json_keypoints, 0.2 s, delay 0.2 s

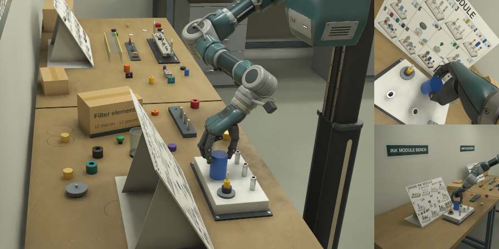R 399 207 102, 0 0 -100, 100 5 0, 38, tips 15 21 124, 24 75 125, 6 75 126, -10 41 58, -22 40 53. Base. Camera 892 1407 803, -28 -86 -43, -95 29 5
{"arm": {"points": [399.1, 206.6, 221.8, 369.5, 205.3, 101.9, 427.8, 208.1, 101.7], "thumb": [14.9, 21.4, 124.1], "index": [23.8, 74.8, 125.4], "middle": [5.6, 74.8, 125.6], "ring": [-9.9, 40.7, 57.8], "little": [-21.6, 40.0, 52.7]}, "base": [0.0, 0.0, 0.000]}

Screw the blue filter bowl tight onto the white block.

{"arm": {"points": [398.6, 208.3, 220.9, 379.3, 229.1, 100.8, 417.0, 186.0, 101.0], "thumb": [15.1, 20.4, 124.1], "index": [23.9, 75.9, 125.4], "middle": [5.6, 75.8, 125.6], "ring": [-10.1, 40.9, 57.6], "little": [-21.8, 39.5, 53.1]}, "base": [0.1, 0.0, 0.000]}
